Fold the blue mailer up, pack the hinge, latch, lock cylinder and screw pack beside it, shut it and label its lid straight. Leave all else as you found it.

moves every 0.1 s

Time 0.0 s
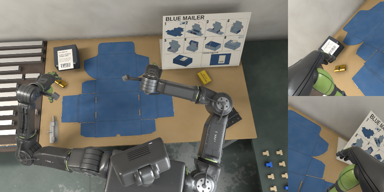C570 R508789378500600500519500598096t515488623i521606624m504606625r487607622l472604602e577752333 L396791365500600499481499402096t515512623i521394624m504394625r487393622l472396602e375794291

R501499499 L501499499
R501496499 L501496499
R501490499e499491500 L501489499e500491500
R501482499e499482500 L501481499e500483500
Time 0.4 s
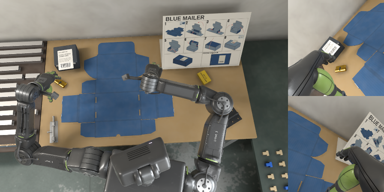C570 R508786378500600500519500598096t515488623i521606624m504606625r487607622l472604602e577751333 L396787365500600499481499402096t515512623i521394624m504394625r487393622l472396602e375792291

R501475500e498477500 L501475500e500478501
R501475500e498478500 L501474500e500477501
R500476499e498478500 L501476499e500478500
R501479499e499479500 L501479499e500481499
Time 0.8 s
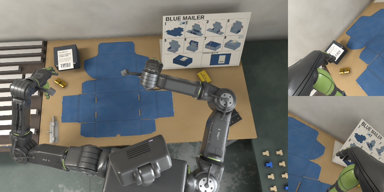C570 R508776378500600500519500598096t515488623i521606624m504606625r487607622l472604602e577741333 L396777365500600499481499402096t515512623i521394624m504394625r487393622l472396602e375782291

R501482499e499482501 L501482499e501483499
R501488499e499486501 L501488499e501488498
hold
hold
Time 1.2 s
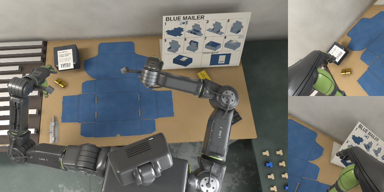C570 R508772378500600500519500598096t515488623i521606624m504606625r487607622l472604602e577735333 L396773365500600499481499402096t515512623i521394624m504394625r487393622l472396602e375776291

hold
hold
hold
B498501501
B489504503
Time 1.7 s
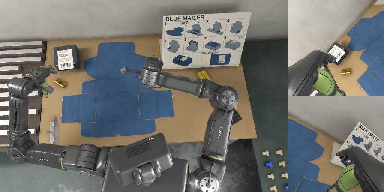C570 R508772378500600500519500598096t515488623i521606624m504606625r487607622l472604602e577735333 L396773365500600499481499402096t515512623i521394624m504394625r487393622l472396602e375776291

B477508506
B465511509
B454514511
B447517513
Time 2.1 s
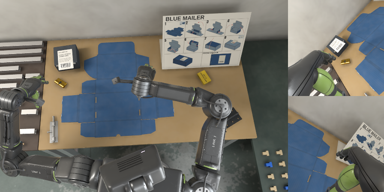C570 R498772365500600500517500599096t515488623i521606624m504606625r487607622l472604602e568734321 L386773349500600499484499401096t515512623i521394624m504394625r487393622l472396602e367777274

L501498499 B443519514
B442519515
B444518514
B449516513
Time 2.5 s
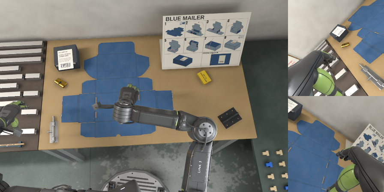C570 R480772340500600500512500599096t515488623i521606624m504606625r487607622l472604602e553735301 L369773320500600499488499401096t515512623i521394624m504394625r487393622l472396602e354776245

B457514511
B467511509
B478507506
hold
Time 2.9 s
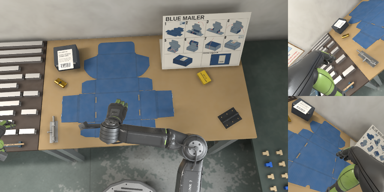C570 R470772325500600501509499600096t515488623i521606624m504606625r487607622l472604602e544735288 L360773301500600500491500400096t515512623i521394624m504394625r487393622l472396602e347776226

hold
hold
hold
hold
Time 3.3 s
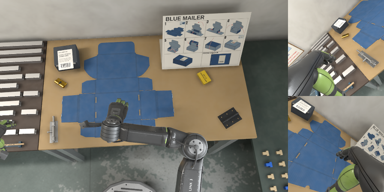C570 R471772327500600500510500600096t515488623i521606624m504606625r487607622l472604602e544735288 L361773303500600499491499400096t515512623i521394624m504394625r487393622l472396602e347776226

hold
hold
hold
hold
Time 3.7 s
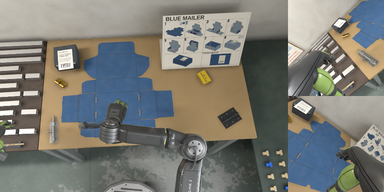C570 R470772326500600500509500600096t515488623i521606624m504606625r487607622l472604602e544735288 L360773302500600499491499400096t515512623i521394624m504394625r487393622l472396602e347776226

R501499499
R500500498499500502500
R498501496497500504500
R497503493495501507500e504502500
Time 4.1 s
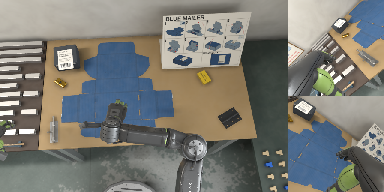C570 R470772325497600498509502600096t515488623i521606624m504606625r487607622l472604602e544736288 L360773302500600499491499400096t515512623i521394624m504394625r487393622l472396602e347776226

R496505491493501510500e507501499
R494506488491502513500e510505499
R492505485488503516500e513508499
R491503482485504519500e513508499
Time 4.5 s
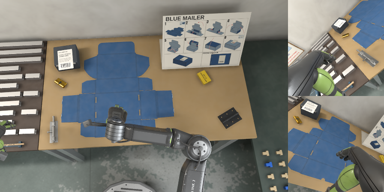C570 R466775320478596485511518598096t515488623i521606624m504606625r487607622l472604602e549738287 L360773302500600499491499400096t515512623i521394624m504394625r487393622l472396602e347776226

R489500479482506522500e516509498
R489496477480507525500e518511497
R489490476477509526500e522511495
R490484475474511528500e523513494
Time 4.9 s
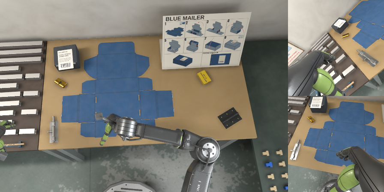C570 R459773309443574463508550586096t515488623i521606624m504606625r487607622l472604602e558742286 L360773302500600499491499400096t515512623i521394624m504394625r487393622l472396602e347776226

R491477477471513529500e523514493
R494470480467514530500e525515491
R499462484464516531500e526515489
R505457490461518531500e527517487
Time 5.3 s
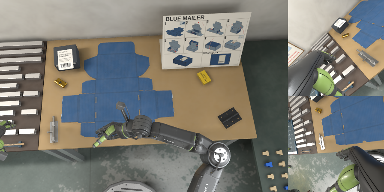C570 R455759300412519457493585552096t515488623i521606624m504606625r487607622l472604602e569748282 L360773302500600499491499400096t515512623i521394624m504394625r487393622l472396602e347776226

R511453498458518532500e528516484
R519452507455518532500e528516483
R527453515452519531500e527515481
R535457522450519530500e526515479
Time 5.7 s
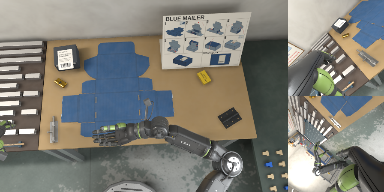C570 R462736304410456494456590497096t515488623i521606624m504606625r487607622l472604602e581755274 L360773302500600499491499400096t515512623i521394624m504394625r487393622l472396602e347777226

R543465529449518530500e525514477
R549474534448517530500e525514475
R554486537448517530500e523513474
R558498536448517530500e522511472
